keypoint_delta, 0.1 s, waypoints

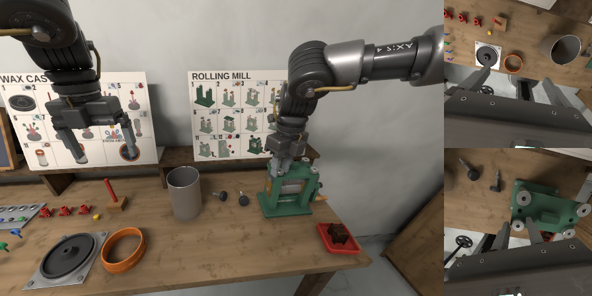R 173 312 387, 0 100 0, 87 0 49, 34. L -268 205 322, 0 100 0, 100 0 10, 110. Base. Camera 498, 0 52 85, 100 0 0

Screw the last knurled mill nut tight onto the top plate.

R500499500534500474466500526 L500500500 B500500500
